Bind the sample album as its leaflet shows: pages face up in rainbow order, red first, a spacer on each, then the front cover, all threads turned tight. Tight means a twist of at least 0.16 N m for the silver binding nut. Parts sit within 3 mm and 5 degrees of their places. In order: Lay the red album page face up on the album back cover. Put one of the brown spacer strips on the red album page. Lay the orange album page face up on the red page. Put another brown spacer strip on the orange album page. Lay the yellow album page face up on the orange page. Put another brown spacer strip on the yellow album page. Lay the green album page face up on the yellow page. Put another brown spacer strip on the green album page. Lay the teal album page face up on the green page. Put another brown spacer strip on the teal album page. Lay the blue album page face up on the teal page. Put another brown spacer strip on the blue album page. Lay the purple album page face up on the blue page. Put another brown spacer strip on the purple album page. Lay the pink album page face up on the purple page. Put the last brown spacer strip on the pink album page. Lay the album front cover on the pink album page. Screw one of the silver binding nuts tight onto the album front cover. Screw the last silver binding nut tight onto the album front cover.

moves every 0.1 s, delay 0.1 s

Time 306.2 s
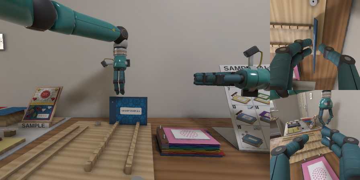C504 R546504345408500540540500592025t500478645i512521647m488521647e574512250 L483516392500600499512501599013t500516646i512486647m488486647e434460334 E536504

hold
hold
hold
hold
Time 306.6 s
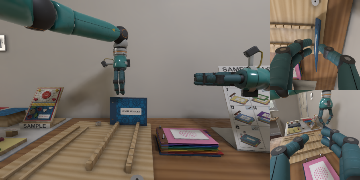C505 R550501348408500540540500592025t500478645i512521647m488521647e579510254 L486513395500600500512500599013t500516646i512486647m488486647e438457337 E536504

hold
hold
L500504502
L499507503
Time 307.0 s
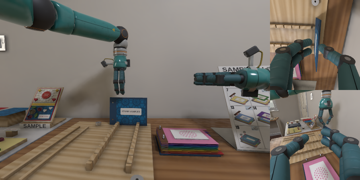C505 R550501348408500540540500592025t500478645i512521647m488521647e579510255 L486513395500600500512500599013t500516646i512486647m488486647e438457338 E536504

L499513504
L499517504
L499515502
L500510501
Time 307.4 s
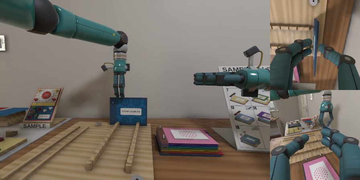C505 R550501348408500540540500592025t500478645i512521647m488521647e579510255 L486518397500600500512500599013t500516646i512486647m488486647e438460338 E536504

L500505500
hold
L500500500
hold
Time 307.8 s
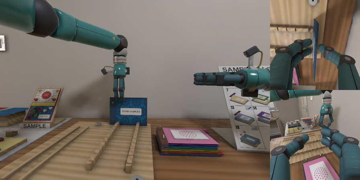C505 R549501348408500540540500592025t500478645i512521647m488521647e579510255 L486521397500600500512500599013t500516646i512486647m488486647e438461338 E536504

Lt500495500i500505500m500505500
Lt500494500i500506500m500506500
Lt500494500i500506500m500506500
Lt500494500i500506500m500506500
L500499500t500498499i500502499m500502499
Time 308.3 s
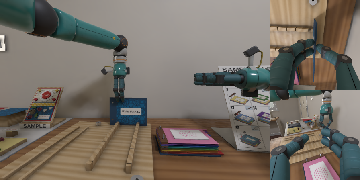C505 R550501348408500540540500592025t500478645i512521647m488521647e579510255 L486521397500600500512500599001t500510646i512491647m488491647e438461338 E536504

L500494500t500494497i500505498m500505498
L500487500t500490495i500508496m500508496
L500479500t500487493i500510495m500510495
L500472500t500488494
